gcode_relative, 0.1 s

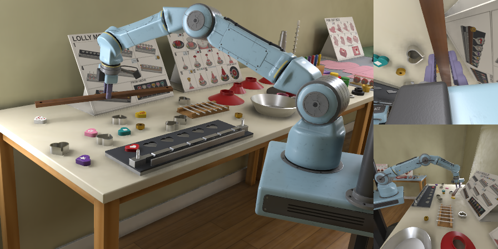R 753 -194 867, 14 -13 -98, 63 -76 19, 23. Base. Camera 145 1149 1303, 22 -91 -34, -96 -26 7

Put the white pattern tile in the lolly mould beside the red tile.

G91 G1 X3.6 Y6.0 Z-3.0 A-1.5 B-0.5 C-3.2 S0.0
